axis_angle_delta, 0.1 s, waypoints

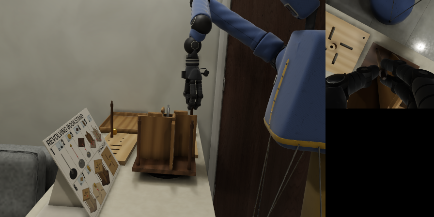R 529 68 278, -5 7 -100, -49 87 9, 0, tips 0 -12 176, 15 10 178, -15 11 178. Base. Camera 460 1403 581, 14 -96 -24, -99 -16 4

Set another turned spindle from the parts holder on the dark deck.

position: -0.3 -0.4 -0.3; rotation: 0.52 0.19 -0.83 0.2; thumb: 0.0 0.8 -0.3; index: 0.0 -0.6 -0.2; middle: 0.0 -0.6 -0.2
base: 0.0 0.0 0.0
